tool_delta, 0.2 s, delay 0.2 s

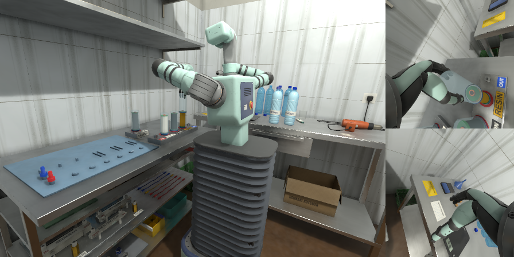R 246 79 1521, 0 100 1, 2 -1 100, 81, tips 13 -10 103, 18 89 104, 3 90 105. L -66 128 1344, 1 100 0, 39 0 -92, 50, tips 13 -8 105, 20 -70 105, 5 -71 105. Base. Camera 393, 1 26 97, 100 -3 0

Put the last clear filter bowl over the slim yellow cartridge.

R500500500 L500499555500500500485t502469493i498516498m500517496 B500500500
